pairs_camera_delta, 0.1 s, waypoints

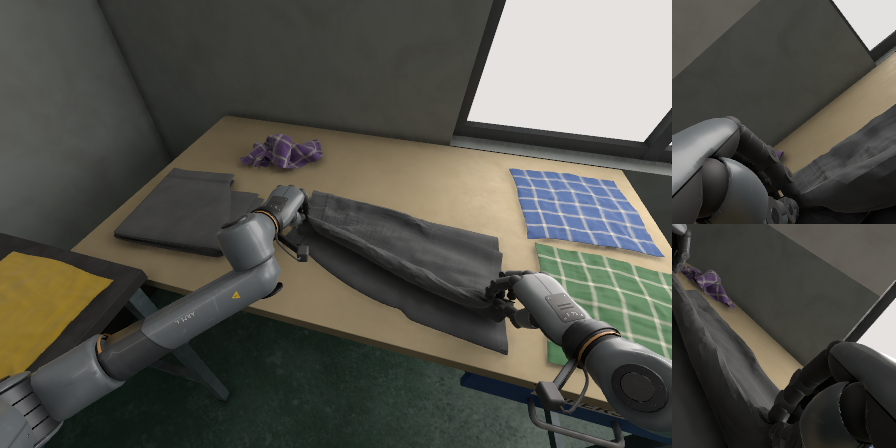R 281 133 521, -9 28 95, -16 -95 27, 0, tips 17 44 121, 25 58 125, 6 57 124, -13 52 121. L -79 -20 686, 14 25 96, -23 95 -22, 0, tips 17 -44 121, 24 -58 125, 6 -57 124, -13 -51 121. Base. Head 5 45. Camera 1286, 0 -70 -72

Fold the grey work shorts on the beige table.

R: position x=+5 y=-36 z=-16 rotation rx=-2.9 ry=+2.4 rz=+1.6 thumb thumb_x=+3 thumb_y=+20 thumb_z=-10 index index_x=-1 index_y=-16 index_z=-7 middle middle_x=+0 middle_y=-7 middle_z=-3 ring ring_x=+0 ring_y=+1 ring_z=+0 | L: position x=+2 y=-18 z=-6 rotation rx=-2.9 ry=-0.8 rz=+0.8 thumb thumb_x=+3 thumb_y=-19 thumb_z=-10 index index_x=-1 index_y=+17 index_z=-7 middle middle_x=+0 middle_y=+7 middle_z=-4 ring ring_x=+0 ring_y=-1 ring_z=+0 | head pan=+0.1 tilt=+0.0
